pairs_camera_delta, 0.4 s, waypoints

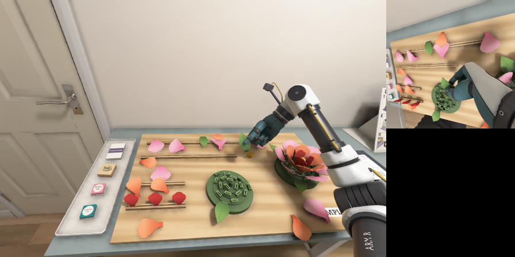R 190 51 590, -75 63 -19, 2 31 95, 0, tips 16 38 124, 17 51 125, 7 45 62, -10 43 56, -22 42 51. Base. Head -24 30. Camera 515, 4 -81 -59

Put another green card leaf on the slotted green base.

position x=-63 y=+53 z=-16 rotation rx=-19.7 ry=-3.4 rz=+10.0 thumb thumb_x=+2 thumb_y=+7 thumb_z=-2 index index_x=+1 index_y=-7 index_z=-3 middle middle_x=+0 middle_y=+0 middle_z=+0 ring ring_x=+0 ring_y=+0 ring_z=+0 little little_x=+1 little_y=+0 little_z=+0
